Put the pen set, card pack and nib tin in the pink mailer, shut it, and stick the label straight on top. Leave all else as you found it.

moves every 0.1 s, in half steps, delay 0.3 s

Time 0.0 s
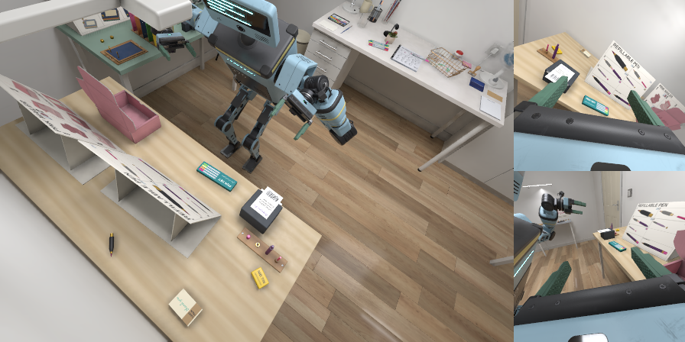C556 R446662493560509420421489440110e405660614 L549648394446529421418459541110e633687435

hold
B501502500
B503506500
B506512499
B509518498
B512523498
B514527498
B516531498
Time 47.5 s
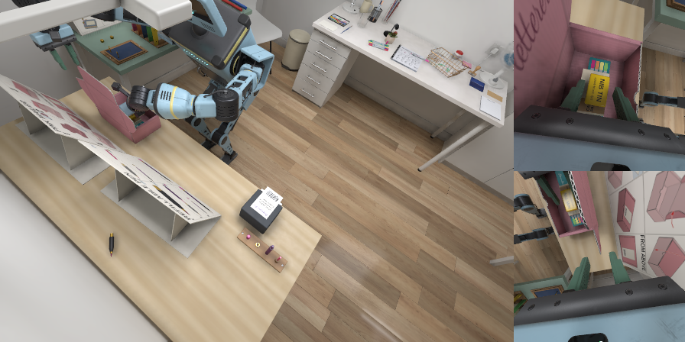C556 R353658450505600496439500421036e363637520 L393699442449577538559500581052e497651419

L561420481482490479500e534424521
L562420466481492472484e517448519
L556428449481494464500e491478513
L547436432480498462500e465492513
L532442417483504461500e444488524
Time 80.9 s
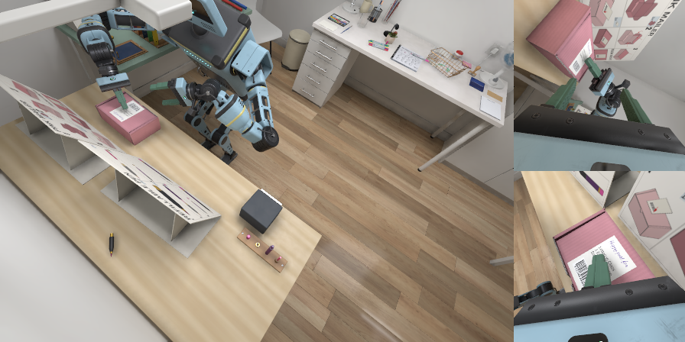C556 R393696440538571441416499445000e343663543 L431670437406534505466408482080e545694420

hold
hold
R499494502
R503482504
R513474514
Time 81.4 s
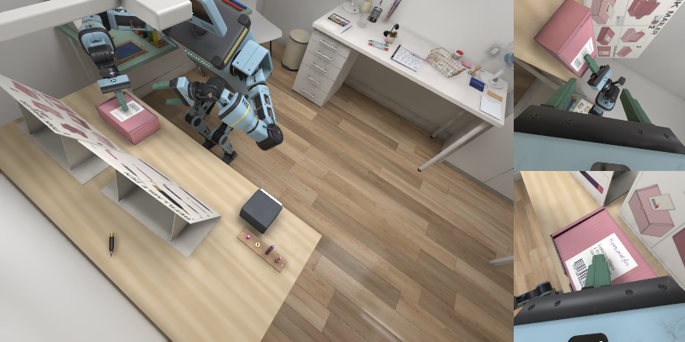C556 R393697440538571440416499445000e343664543 L433667436407536509463409481080e546692420

R523480529
R523490533
R521502528
R514516517
R507522508
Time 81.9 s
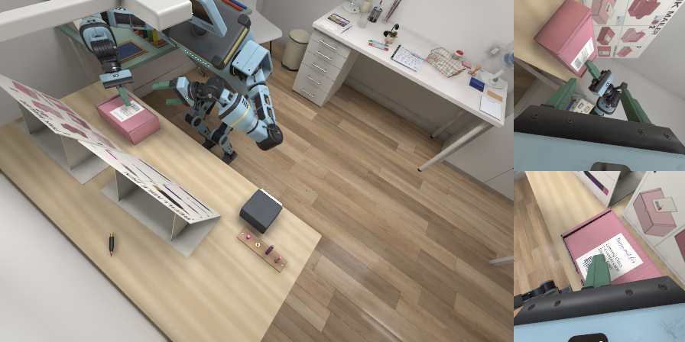C556 R397693445538571441416499445000e342661546 L433668436407536509463409481080e546693420

R501524503
R500522500
hold
R500508500
hold
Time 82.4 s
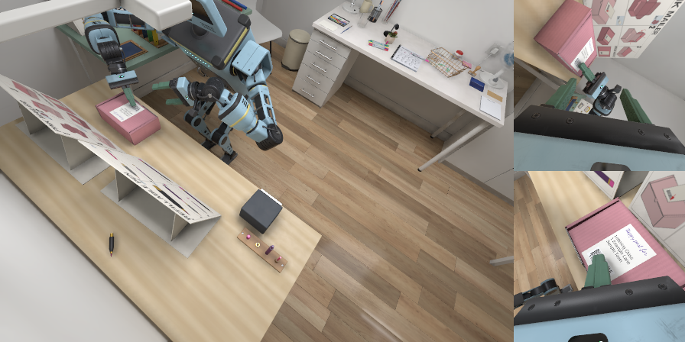C556 R398698447538571440416499445000e342663547 L433668436407536509463409481080e546693420

hold
R500490500e501488498
R497468501503500499540e501478503
R485440510500500500540e498474515
R471424523500500500540e495472529
R453424536500500500540e492478544
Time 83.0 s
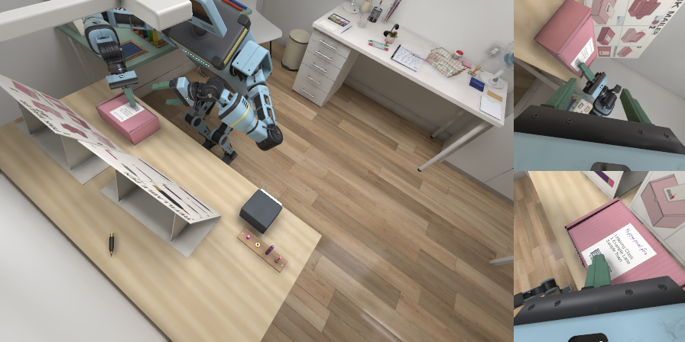C556 R398693447538571441416500445014e342661547 L433667436407536509463409481080e546693419

R440432542500500500540e491484554
R438438546500500500529e491490554
R442442543e495490550
R455456532e498492533
R471470520e498496524
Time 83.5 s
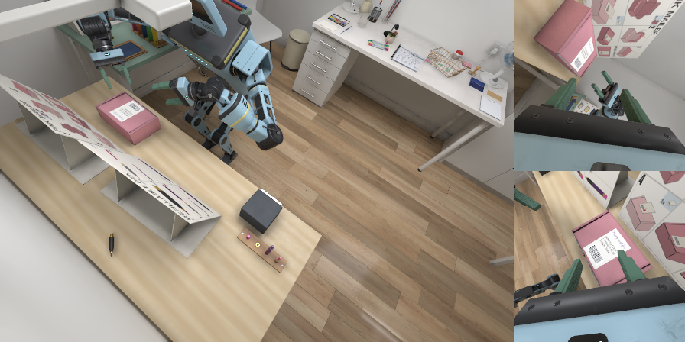C556 R384674458538571441416499446079e340656560 L433668436407536509463409481080e546692420

R488486509e500496509
R496496503
hold
hold
R500500500
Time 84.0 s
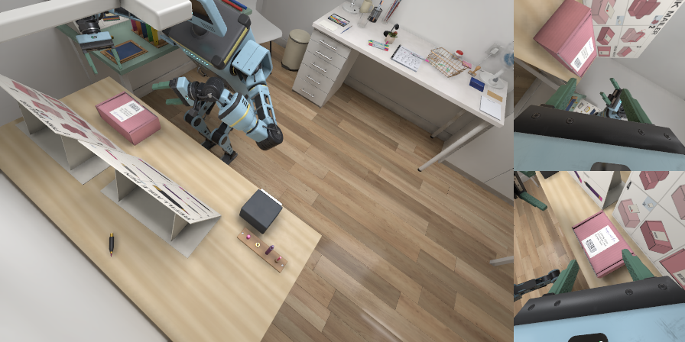C556 R378668462538571441416500446079e339654565 L433668436407536509463409481080e546692420

hold
hold
hold
hold
hold
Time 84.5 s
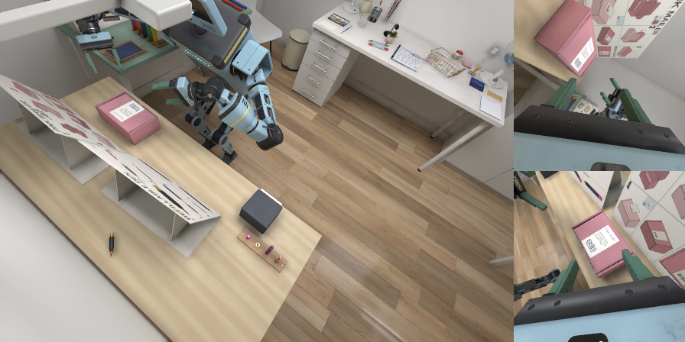C556 R378669462538571441416500446079e339655565 L433668436407536509463409481080e546692420

hold
hold
hold
hold
hold
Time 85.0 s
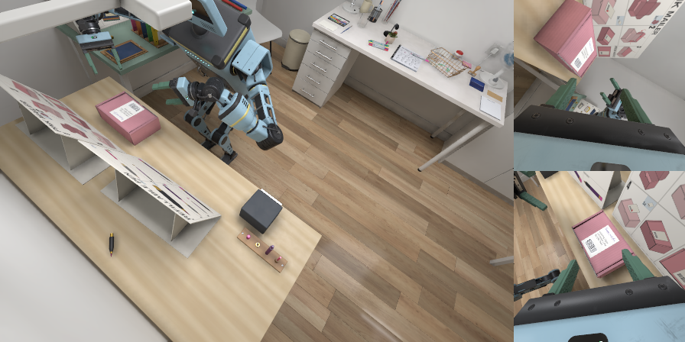C556 R378669462538571441416500446079e339654565 L433668436407536509463409481080e546692420

done
